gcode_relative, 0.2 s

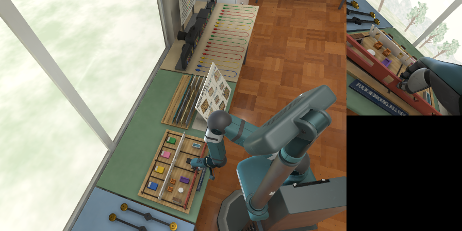R 251 382 865, 2 7 -100, 50 86 8, 0, tips 16 39 124, 23 53 126, 4 55 125. Base. Camera -270 419 2203, 57 3 -82, -12 -99 -12

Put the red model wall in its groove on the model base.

G91 G1 X1.8 Y-1.1 Z-0.9 A0.0 B0.0 C0.0 S0.4
